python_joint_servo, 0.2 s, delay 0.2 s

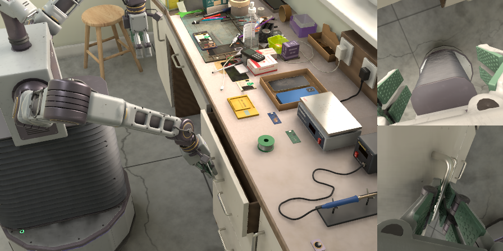R joints -27 131 1 115 94 -28 134, 570 -409 78, 43 1 -90, -90 -1 -43, 9. L joints 127 16 -91 93 -54 97 -101, 425 -60 389, 0 0 -100, 0 -100 0, 112. Torso joints 48. Camera 281 -1437 1171, 16 75 -64, 97 -25 -5
right.servo_j([-0.474, 2.293, 0.016, 2.012, 1.639, -0.483, 2.331])
right.gripper.move(0.009)
left.servo_j([2.218, 0.280, -1.596, 1.621, -0.941, 1.688, -1.770])
left.gripper.move(0.112)
torso.move(0.048)

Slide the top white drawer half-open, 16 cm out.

right.servo_j([-0.264, 2.292, -0.202, 2.213, 1.499, -0.448, 2.464])
right.gripper.move(0.000)
left.servo_j([2.218, 0.280, -1.597, 1.619, -0.942, 1.688, -1.771])
